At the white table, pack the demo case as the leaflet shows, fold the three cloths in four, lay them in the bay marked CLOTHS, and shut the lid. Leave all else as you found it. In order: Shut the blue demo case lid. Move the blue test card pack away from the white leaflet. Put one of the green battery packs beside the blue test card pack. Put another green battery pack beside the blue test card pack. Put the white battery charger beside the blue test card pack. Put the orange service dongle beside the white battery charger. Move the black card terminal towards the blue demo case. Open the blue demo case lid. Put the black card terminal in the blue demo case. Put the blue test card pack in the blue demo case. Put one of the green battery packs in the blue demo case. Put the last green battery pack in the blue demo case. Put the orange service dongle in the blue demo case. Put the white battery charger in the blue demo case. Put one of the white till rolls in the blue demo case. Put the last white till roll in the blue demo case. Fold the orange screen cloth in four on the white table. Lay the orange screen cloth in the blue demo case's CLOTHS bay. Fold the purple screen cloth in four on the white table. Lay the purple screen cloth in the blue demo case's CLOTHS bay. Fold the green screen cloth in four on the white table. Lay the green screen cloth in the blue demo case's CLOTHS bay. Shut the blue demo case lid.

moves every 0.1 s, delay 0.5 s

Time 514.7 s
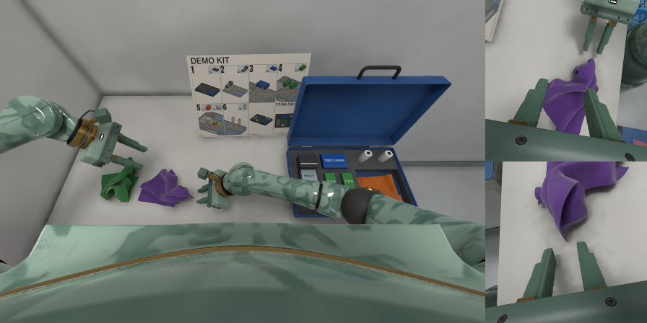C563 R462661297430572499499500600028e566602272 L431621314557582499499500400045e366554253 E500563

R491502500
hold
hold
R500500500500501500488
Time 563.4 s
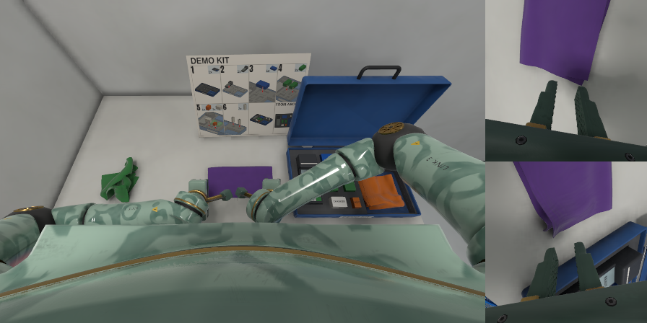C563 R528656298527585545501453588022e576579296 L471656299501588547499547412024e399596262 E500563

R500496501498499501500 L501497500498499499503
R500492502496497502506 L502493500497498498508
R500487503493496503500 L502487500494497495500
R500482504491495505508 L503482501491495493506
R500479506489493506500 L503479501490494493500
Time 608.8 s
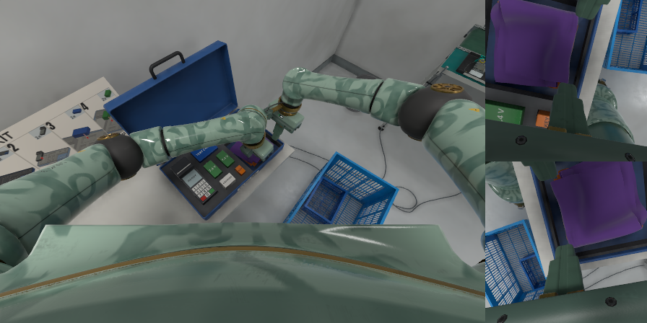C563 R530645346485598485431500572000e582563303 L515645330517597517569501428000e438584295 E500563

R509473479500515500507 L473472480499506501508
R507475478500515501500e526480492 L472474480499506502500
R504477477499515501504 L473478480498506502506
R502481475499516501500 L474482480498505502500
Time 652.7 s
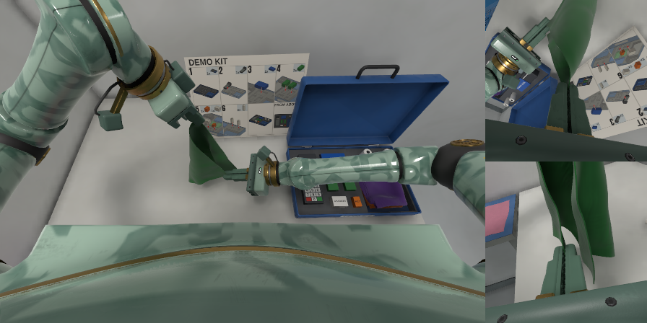C563 R487632304408538514515500599002e601577285 L479580314532593519450500586001e401569294 E500563

R505500500500490498500 L500501498499493501500
R507499500500487498500 L500502497499489501500
R507498500500486497500 L499503497499486501500
R506498499500487496500 L498503496499485501500
R506498499501490495500 L498503495498484502500
R506498499501492495500 L499504495498483502500
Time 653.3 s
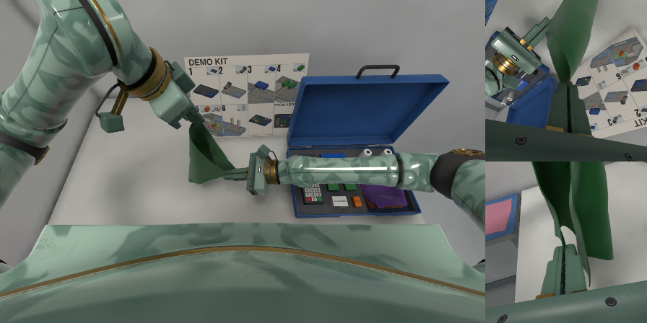C563 R487632304408538510511500599002e602581280 L479580314532593520447500585001e401569294 E500563

R508498498501493494500 L499504495498482501500e503489507
R509497498501494494500 L498504494498482501500e504489507
R511495498501497493500 L498504494498483501500
R513493497501499492500 L499504494498483501500
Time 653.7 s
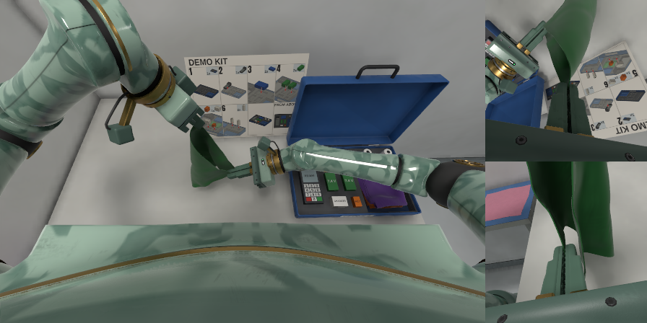C563 R490631304410542492491500600002e601583278 L478582313526594524431500572001e401564296 E500563

R514492497502500492500 L499504494497482501500
R515492497502501492500 L498504494497482500500
R515492497502501491500 L498504494498482500500
R515492496502501491500 L498504493498482501500
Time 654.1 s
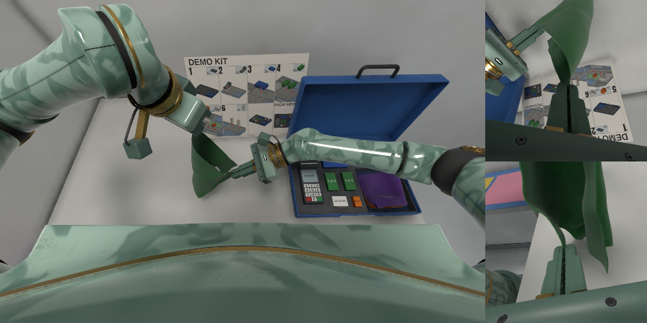C563 R493630304415550484481500598002e602578283 L478583310516595527414500551001e402559299 E500563

R514492496501501491500 L498505493497483501500
R514491497501501491500e506480505 L499505493497483500500e505492504
R513491497501502491500 L498504494498482499500e504494503
R512491496501502491500 L498504494497482499500
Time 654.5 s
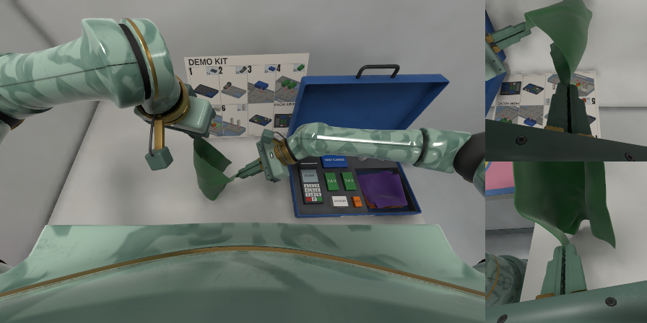C563 R500627303422561485481500598002e606570285 L477586308508596526403501526001e403552302 E500563

R511491496502502491500 L498505494497482499500
R511491497502503492500 L498505494497483499500
R512491497501503492500 L499505493497483499500
R511491496501502491500 L499504493497483499500
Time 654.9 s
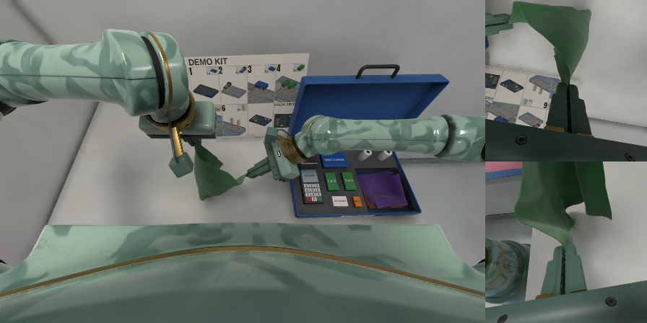C563 R506624301431571488483500599002e610561287 L476588305500597524400500499001e405547305 E500563

R511491496501502490500 L499504494497482499500
R509490497501503491500 L498504494497482499500
R508490497501502491500 L498504494498483498500e499501499
R508490496501501491500 L499505495498483498500
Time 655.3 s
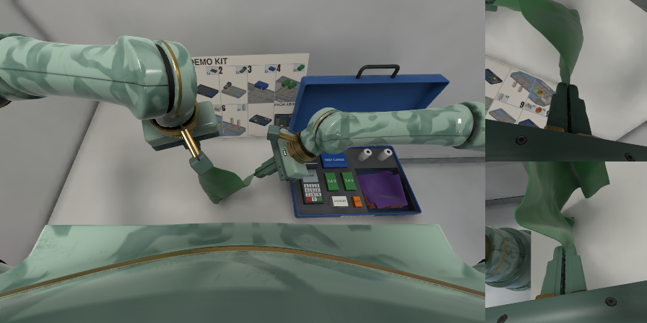C563 R512620300440580493487500599002e612555288 L475590303495598519404501472001e407544306 E500563

R507490497500502490500 L499505495498482498500
R507489497500502490500 L499504494498482498500
R507489497501501491500 L499503494498483498500
R507490497501502491500 L499504495498483498500
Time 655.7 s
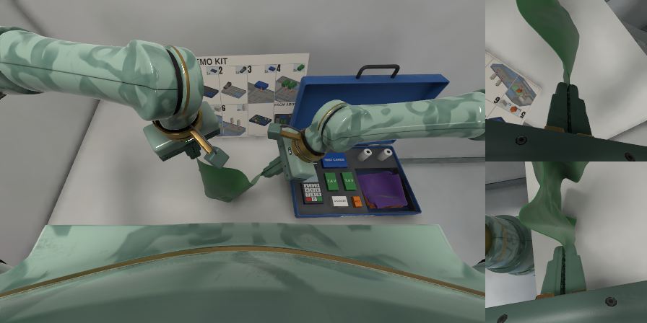C563 R517616298452588496491500600002e613550289 L474592300492599513415500447001e407541306 E500563

R506490496500502491500 L499504495498483497500
R505490496500501491500 L499503495499482497500
R504490497500501491500 L499503496499482498500e496502498
R504491497500501491500 L499504496499482498500e496504497
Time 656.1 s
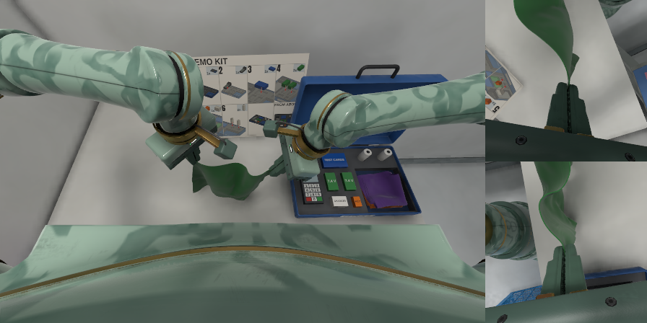C563 R520611297465594498494500600002e610543293 L474595298492599508433500426001e406541306 E500563

R504492497500501492500 L499504496499483497500
R505491497500501492500 L500503496500483497500
R504491496500501492500 L500503496500483498500
R504492497500501492500 L500503496499484498500
